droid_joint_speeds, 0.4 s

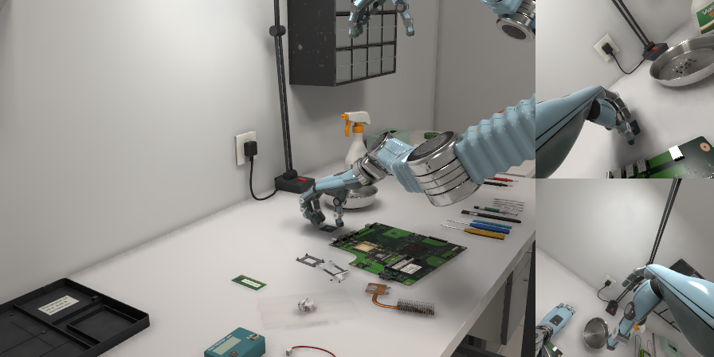R joints 93 45 -38 99 54 -104 57, 596 -58 459, 0 0 -100, 100 0 0, 108, tips 16 23 126, 25 155 127, 7 155 127, -11 156 122, -28 156 103. L joints 58 26 -59 73 15 -58 66, 679 26 28, 0 0 -100, -100 2 0, 37, tips 16 -62 127, 25 -116 127, 7 -116 127, -11 -116 122, -28 -119 106. Torso joints 373. Camera 37 1075 491, 59 -75 -28, -79 -61 -4

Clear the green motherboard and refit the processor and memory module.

[0.00, 0.00, 0.00, 0.00, 0.00, 0.00, 0.00, 0.00, 0.000, 0.000, 0.000, 0.000, 0.000, 0.000, 0.000, 0.000, 0.000, 0.000, 0.000, 0.000, 0.000, 0.000, 0.000, -0.02, -0.03, -0.01, -0.06, -0.03, 0.05, 0.01, 0.65, 0.000, 0.000, 0.000, 0.000, 0.000, 0.000, 0.000, 0.000, 0.000, 0.000, 0.000, 0.000, 0.000, 0.000, 0.000, 0.000]
